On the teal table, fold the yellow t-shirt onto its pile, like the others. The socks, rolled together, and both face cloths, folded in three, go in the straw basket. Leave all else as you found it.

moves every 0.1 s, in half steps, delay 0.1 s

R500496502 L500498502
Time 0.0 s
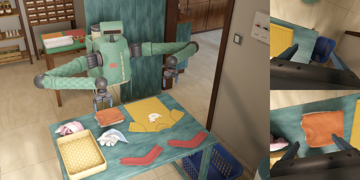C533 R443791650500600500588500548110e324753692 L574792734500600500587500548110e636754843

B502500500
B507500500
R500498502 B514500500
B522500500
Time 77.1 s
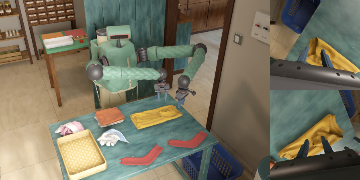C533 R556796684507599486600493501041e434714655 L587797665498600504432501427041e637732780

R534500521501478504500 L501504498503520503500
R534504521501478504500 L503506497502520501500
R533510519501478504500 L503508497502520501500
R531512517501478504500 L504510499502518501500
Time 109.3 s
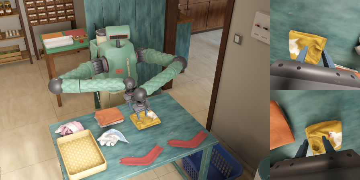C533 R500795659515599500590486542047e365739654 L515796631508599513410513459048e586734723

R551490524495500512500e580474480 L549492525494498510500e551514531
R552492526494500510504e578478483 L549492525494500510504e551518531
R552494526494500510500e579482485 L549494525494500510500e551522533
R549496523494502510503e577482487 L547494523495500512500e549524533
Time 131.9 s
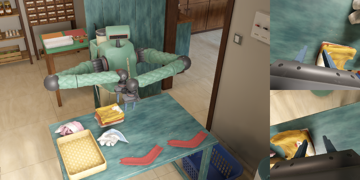C533 R475795681494599490591510539052e357736658 L490794652489599500410490457052e596735729

R523470492503508495500 L551472500501500494500
R515476486503508495500 L553480499501500494500
R512478481503508495500e500500500 L555486499499498496500
R513480478503508497497e504496499 L557488498499498496497
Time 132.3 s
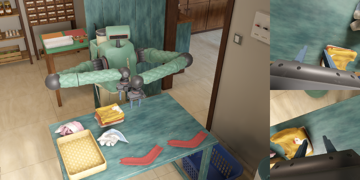C533 R480788678497600493594505533052e359733658 L502788651493600502410495456052e601731735

R515482476503508497500 L558488500501498496500
R516484471503508497500 L558488502501498496500e518498516
R515484468503508497500 L560488502499498496500e521498519
R516484465501508498500 L564488501499498496500e524502521
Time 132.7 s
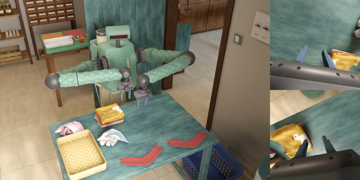C533 R483785673499600496596502529049e359733658 L513786650496600502411497455049e605730739

R519486460501508498500 L566492502499498496500e523508519
R519488458502508500500 L566492502499498496500e523508519
R518490454502508500500 L566492502e524508521
R517490451502508500500 L566492502500498498500
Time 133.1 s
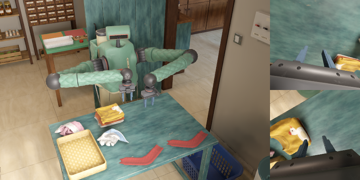C533 R486783664500600498597501523049e361733657 L527785650498600501411499454049e612729745

R514492447502508500500 L569494504
R512492450502508500500 L565496505500498498500
R510494458502506500500 L555496505498498499500
R507496471500504500500 L536496504498498499500e511504510
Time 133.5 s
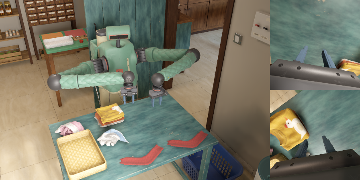C533 R489782653500600500598500517049e363734655 L541784651499600501412500453049e618731751

R505498486 L517496504
hold
hold
L500498502
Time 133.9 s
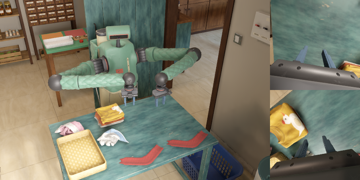C533 R490782649500600500599500516049e365734655 L545784651500600500412500452049e620730754

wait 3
R501496506 L501496506
L504498507 B501498500
R504496509 L504498509 B502497500
R504498509 L504498507 B503496500
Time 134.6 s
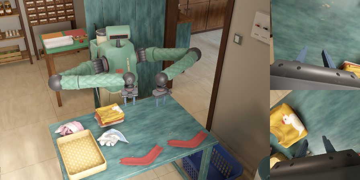C533 R490782649500600500599500516049e365734655 L546784651500600500412500452049e620730754

R505498511 L505496511 B503496500
R507496513 L508496515 B503495500
R509496518e516494496 L508496517 B504494500
R509496520 L509496518 B505493500
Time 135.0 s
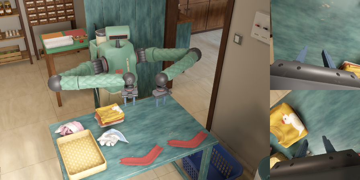C533 R491782649500600500599500516049e365733652 L546784651500600500412500452049e620730753

R509498518 L509498518 B505493500
R509498518 L509498520 B506492500
R510496522 L510498522 B507491500
R512496524 L512498524 B507490500
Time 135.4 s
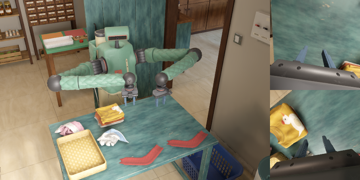C533 R491782649500600500599500516049e365732649 L546784651500600500412500452049e621731753

R513496526 L513498526 B507489499
R513496526 L513496526e509502512 B507489499
R513496528 L513496526 B508489500
R515498529 L515496529 B508488500
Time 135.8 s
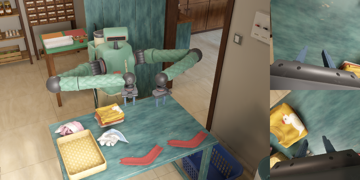C533 R490782649500600500599500515049e364731644 L545784651500600500412500452049e621731752

R515498529 L518498531 B509487500
R515498529 L514498532 B509487500
R516498531 L514498532 B509486500
R516498533e525492494 L516496531 B510486499
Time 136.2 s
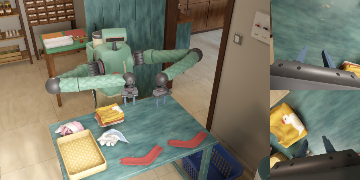C533 R491782649500600500599500515049e365730637 L546784651500600500412500452049e622731752

R515496535 L516496533 B510486500
R516496531 L516498533 B510486500
R519496535 L517498535e514504523 B510485500
R516496533 L516496533 B510485499
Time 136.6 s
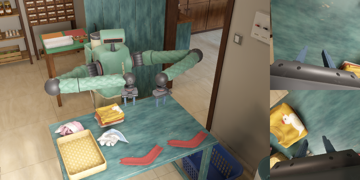C533 R491782649500600500599500515049e366728630 L546784651500600500412500452049e623732751

R516498533 L516496533 B510485500
R517498535 L517498535 B510485500
R517498535 L516498533 B510486500
R517496535 L517498535 B511485499
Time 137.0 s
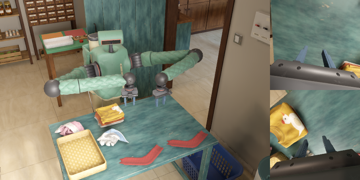C533 R491782649500600500599500515049e368726623 L546784651500600500412500452049e623732751

R516496533e528494495 L516496533 B510485500
R516496531e526492496 L514498534 B510485500
R514496532e528496495 L514496534 B510486500
R514496534e530498495 L514496534 B510486499
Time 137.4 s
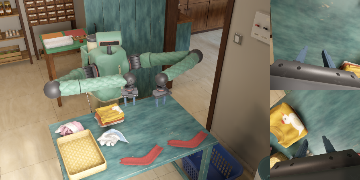C533 R490781649500600500599500515049e369723614 L546784651500600500412500452049e622733751

R516500531e530498495 L515498529 B509487500
R513498530 L513498530 B509487500
R513498528 L511498528 B509487500
R513496528 L511498528e509504520 B509487500
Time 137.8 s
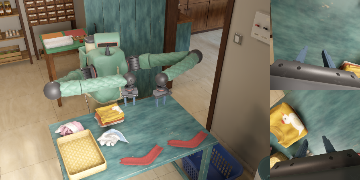C533 R491782649500600500599500515049e371722610 L546784650500600500412500452049e622734751

R513498526 L513496526 B508488500
R511498526 L511496526 B508489499
R508498525 L510498524 B507490499
R510496522 L510496522 B507490500
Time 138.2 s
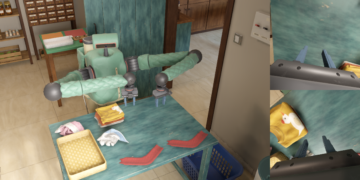C533 R491782649500600500599500515049e373720604 L546784650500600500412500452049e621734751

R509498520 L509496520 B506491500
R507498519 L507496519 B506491500
R506498517 L506498517 B505492500
R506498517 L506498515 B505493500
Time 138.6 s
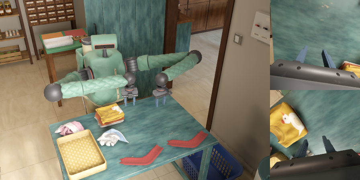C533 R491782648500600500599500515049e375719600 L546784650500600500412500452049e621735751

R504498516 L503498514 B504494500
R503496514 L503496514 B504495500
R502496510 L503496512 B503495500
R502498508 L502496510 B503496500
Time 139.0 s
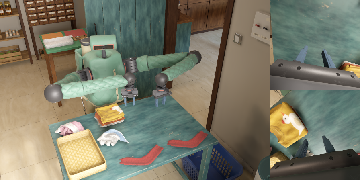C533 R491782648500600500599500515049e376718596 L546784650500600500412500452049e620736752

R501498506 L499498506
R501498504 B501498500
L499498504
R497496503
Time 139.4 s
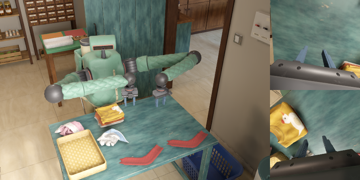C533 R491782648500600500599500515049e377718595 L546784650500600500412500452049e620736752

hold
hold
hold
R501498498500504500500 L500498500
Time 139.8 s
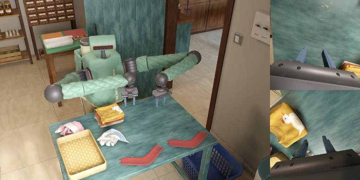C533 R491781649500600500599500515049e377718596 L546784650500600500412500452049e620736752

R504498493500510500500 L503496497
R512498489500518500500 L509496494500498500500
R517498484500524500497 L513498493
R524498480500530500500 L518498491500498500500
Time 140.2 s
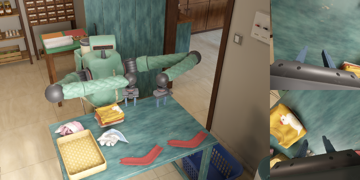C533 R493782646499600500600501504046e378718596 L548784649500600500413500452049e620737752

R527498475500534498500 L522498488500498500497
R527498475500536498500e519494502 L523498486500496500500
R527498475500536500500 L525498486500496498500
R527498475500536500500 L529498485500496498500
